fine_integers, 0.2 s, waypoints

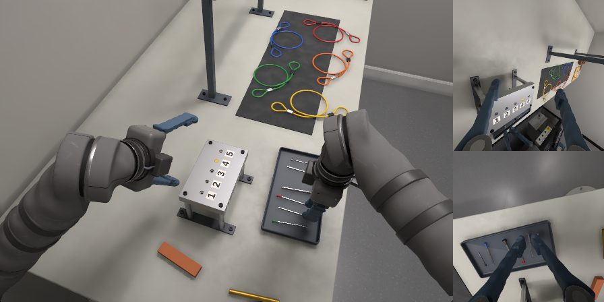R 620 -63 46, 0 0 -100, -100 -9 0, 13. L 565 229 159, 71 1 -71, 71 1 71, 124. Camera 282 -23 650, 53 27 -80, 45 -89 0
62035,-6323,4574,-23127,21202,22,1300,56549,22853,15891,17465,17746,7328,12400

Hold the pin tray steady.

62034,-6324,3174,-23133,21184,20,1300,56558,22851,15890,17468,17743,7329,12400
